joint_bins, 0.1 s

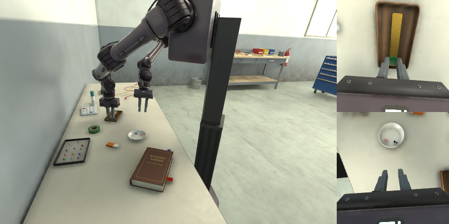R joints 67 28 -114 104 -37 -10 48, 300 32 99, -14 45 -88, 96 29 0, 25. L joints 54 9 -83 48 -66 -27 47, 504 70 26, -1 3 -100, -96 -28 0, 17. Torso joints 894. Base. Camera -149 866 541, 29 -85 -43, -94 -35 5

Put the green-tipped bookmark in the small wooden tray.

128 128 128 128 128 128 128 58 127 127 127 125 130 129 126 0 128 128 128 128
